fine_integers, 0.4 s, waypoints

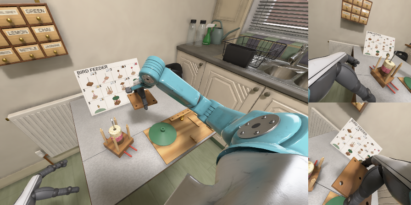R 500 -342 994, 1 -2 -100, 94 -35 2, 96, tips 15 -14 121, 22 108 123, 4 107 124. L 453 32 895, 0 -82 -57, -100 0 0, 96, tips 15 12 123, 21 -106 124, 4 -106 125. Base. Head -45 41. Camera 129 -60 1369, 54 -54 -65, -70 -71 0
50037,-34157,99446,25592,17765,-14,9600,1486,-1446,12119,2166,10837,12299,418,10738,12374,45345,3213,89513,16463,-16403,8582,9600,1513,1201,12308,2121,-10567,12424,411,-10620,12530,0,0,0,-7822,7074

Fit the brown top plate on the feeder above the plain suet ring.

52613,-19449,98783,20639,23389,166,9243,1474,-770,12273,1966,9437,12699,403,10478,12429,45347,3219,89534,16454,-16398,8587,9600,1513,1199,12309,2121,-10566,12424,411,-10620,12530,0,0,0,-7804,7081
